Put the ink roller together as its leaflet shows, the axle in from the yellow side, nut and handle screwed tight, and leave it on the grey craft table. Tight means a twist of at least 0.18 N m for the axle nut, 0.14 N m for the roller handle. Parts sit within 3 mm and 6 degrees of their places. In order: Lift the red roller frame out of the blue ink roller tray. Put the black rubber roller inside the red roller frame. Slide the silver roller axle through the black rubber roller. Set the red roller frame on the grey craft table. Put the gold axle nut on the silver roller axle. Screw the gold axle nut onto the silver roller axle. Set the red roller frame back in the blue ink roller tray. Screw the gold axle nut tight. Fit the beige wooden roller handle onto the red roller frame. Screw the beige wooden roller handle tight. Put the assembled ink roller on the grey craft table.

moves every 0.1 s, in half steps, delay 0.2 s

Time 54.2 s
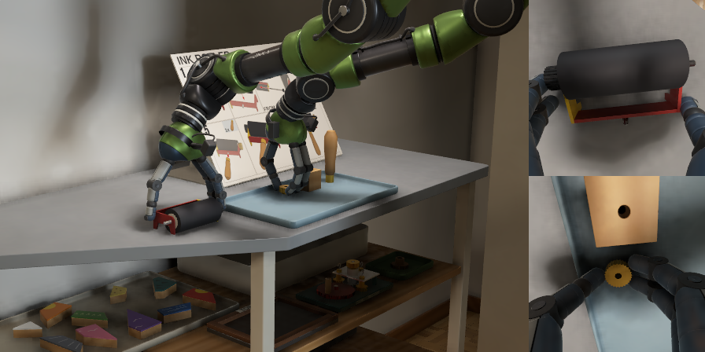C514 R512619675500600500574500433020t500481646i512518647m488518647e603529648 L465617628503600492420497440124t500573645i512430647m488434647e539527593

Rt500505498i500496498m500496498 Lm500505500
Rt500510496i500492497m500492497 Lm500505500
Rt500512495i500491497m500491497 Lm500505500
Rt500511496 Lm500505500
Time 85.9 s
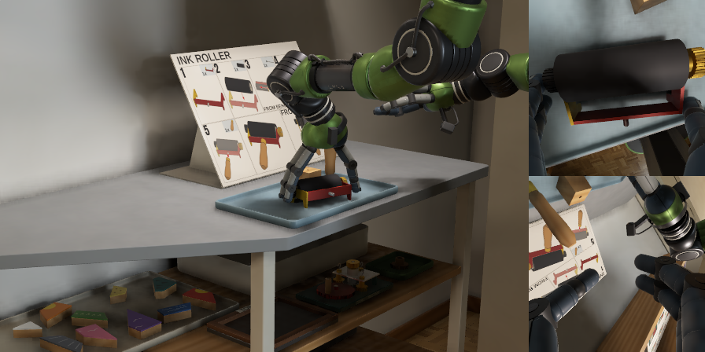C514 R561581687403516483507452413036t500473645i512526646m488526647e674543620 L528617658498600508593499535126t500575645i512426647m488426647e565541580

Rt500502500i500499500m500498500 Lt500494501i500505500m500505500
Rt500509498i500493499m500492498
Rt500502500i500498500m500498500 Lt500495500m500504500
Rt500510497i500492498m500492498 Lt500501500i500498500m500504500
Rt500498501i500501501m500501501 Lm500504499
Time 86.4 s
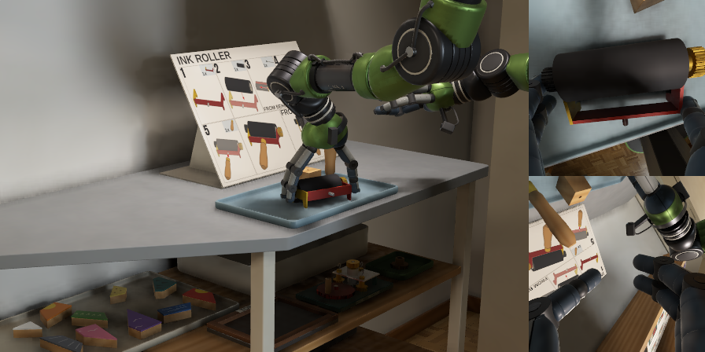C514 R561581687403516483507452413026t500478644i512522646m488521646e674543620 L528617658498600508593499536124t500571645i512429646m488431647e565541581

Rt500505499i500496499m500496499 Lm500504500
Rt500496502i500502501m500503501 Lm500504499
Lm500505500
Lm500505500
Lm500505500
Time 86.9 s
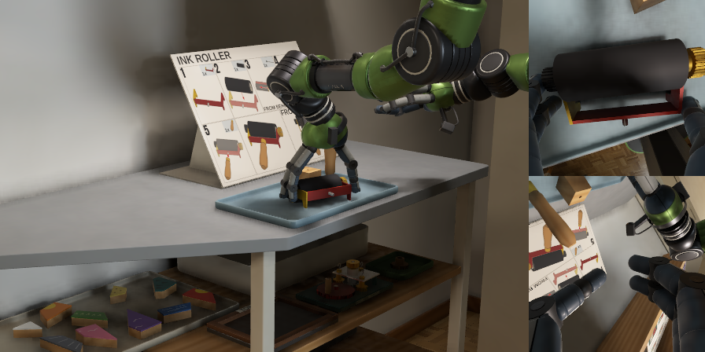C514 R561581687403516483507452413027t500478645i512521646m488522646e674543620 L528617658498600508593499536123t500573645i512427647m488439646e565541581

Lm500505500
Lm500505500
Lm500505500
Lm500506500
Lm500506500
Lt500496501i500503501m500503500
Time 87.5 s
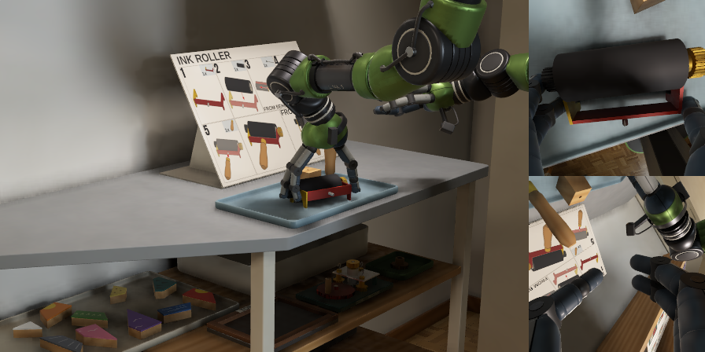C514 R561581687403516483507452413028t500477646i512521646m488522647e674543620 L528617658498600508593499536120t500573645i512427647m488446646e565541581

Lt500485504i500511503m500510501
Lt500475505i500519505m500518500
R500498498 L500488500t500472505i500520505m500521500
R495498497498498500500 L500466498t500473504i500521504m500523499
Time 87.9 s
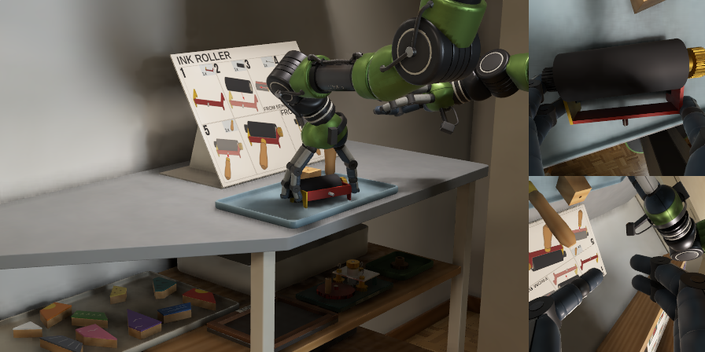C514 R561581687403516483507452413028t500477646i512521646m488522647e674543620 L528617658498600508593499536114t500570646i512430647m488447646e565541581

R493496495498498498500 L500444502506502501500
R491494494498496498500 L501428508517506503500i500521504m500524499
R489492494497496496500 L502430512527510503500i500519504m500525499
R487492494495496497500 L503434516535512504500i500513502m500529499
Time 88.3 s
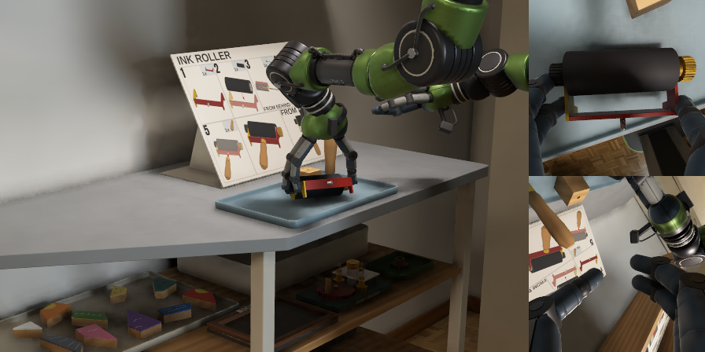C514 R560580687403517482508450414028t500477646i512521646m488522647e674543621 L528607659497599514594498534102t500564647i512445651m488445646e566542578

R486492492495496497500 L503442518540512505500t500481500i500508500m500522499
R484494493495496497500 L502446520541512505500t500486496i500510497m500512498
R482494493495494497500 L501450518541512505500t500518496i500484495m500493501
R487494494 L500466512529508503500t500514497i500487496m500503501
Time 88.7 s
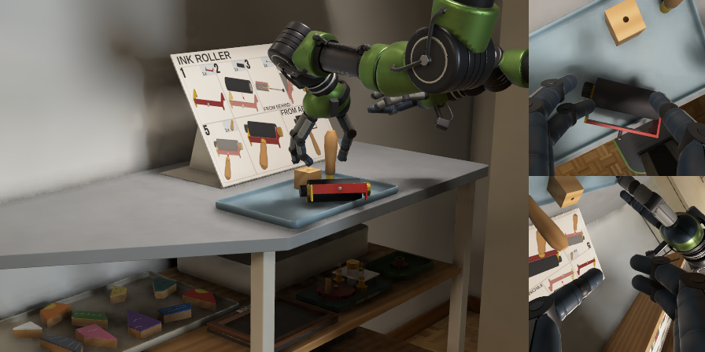C514 R557580686404518479509448415028t500477646i512521646m488522647e673544623 L529598663496594534596495527057t500539649i512456651m488473645e569544573

L501484506t500505498i500495497
Lt500500498i500500498m500504500
L502498500502500500500t500497499i500503499m500505500
Lt500496500i500504500m500505500
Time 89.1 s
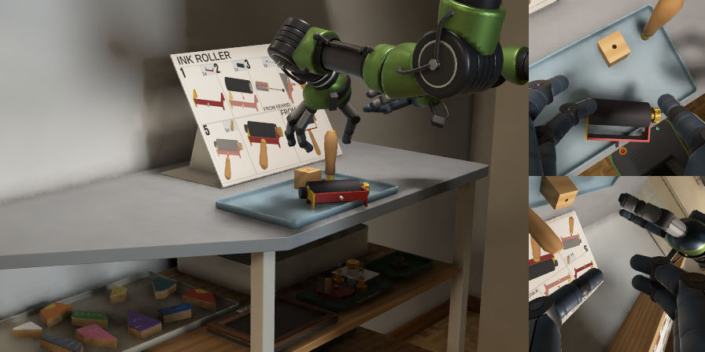C514 R556579685405519477510447416028t500477646i512521646m488522647e672544624 L528594665496589546597493522070t500548646i512447647m488474646e571544570

Li500505500
Lt500495500i500505500m500505500
Lt500495500i500505500m500504500
Lt500495500i500505500m500504500
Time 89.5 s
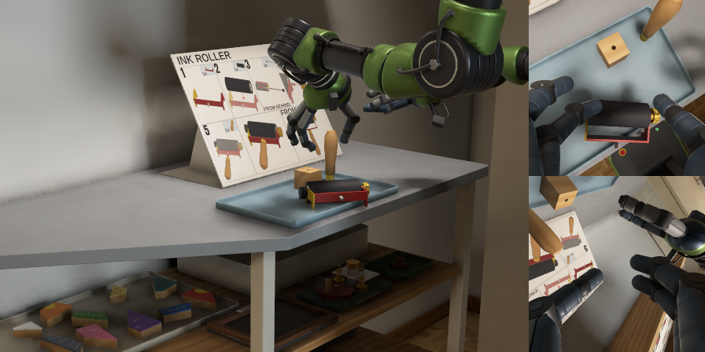C514 R556579685405519477510447416028t500477646i512521646m488522647e672544624 L528593665496589546597492522063t500545646i512451647m488479646e571544570

Lt500495500i500505500m500504500
Lt500495500i500505500m500504500
Lt500495500i500505500m500504500
Lt500495500i500505500m500504500
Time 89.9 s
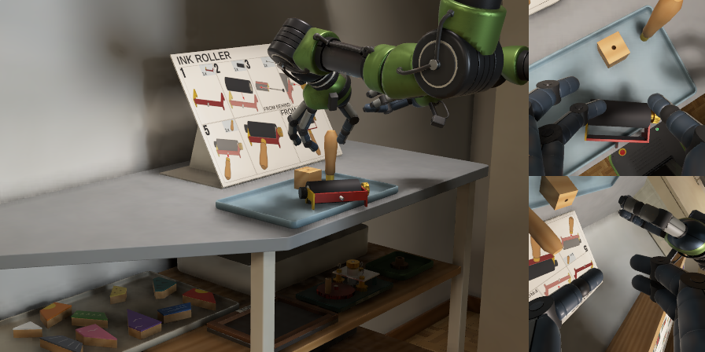C514 R556579685405519477510447416028t500477646i512521646m488522647e672544624 L528594665496589546597492522052t500539646i512457647m488484646e571544570

Lt500495500i500505500m500504500
Lt500495500i500505500m500505500
Lt500495500i500505500m500505500
Lt500495500i500505500m500505500
